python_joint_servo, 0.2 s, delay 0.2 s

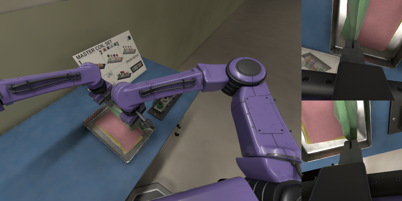R joints 105 21 79 110 -52 -104 78, 413 -18 117, 10 -11 -99, 66 -74 14, 2. L joints 117 29 57 93 -46 -75 -64, 547 104 116, 9 -11 -99, -66 73 -14, 2. Torso joints 743. Base. Head -12 50. Camera 125 -16 605, 63 -13 -77, -21 -98 0
right.servo_j([1.832, 0.369, 1.374, 1.918, -0.911, -1.807, 1.357])
right.gripper.move(0.002)
left.servo_j([2.050, 0.510, 0.993, 1.624, -0.795, -1.302, -1.118])
left.gripper.move(0.002)
torso.move(0.743)
base.move(0.000, 0.000, 0.000)
head.move(-0.211, 0.874)

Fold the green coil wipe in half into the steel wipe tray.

right.servo_j([1.846, 0.251, 1.331, 1.892, -0.945, -1.803, 1.441])
right.gripper.move(0.000)
left.servo_j([2.055, 0.633, 0.964, 1.745, -0.917, -1.185, -1.144])
left.gripper.move(0.001)
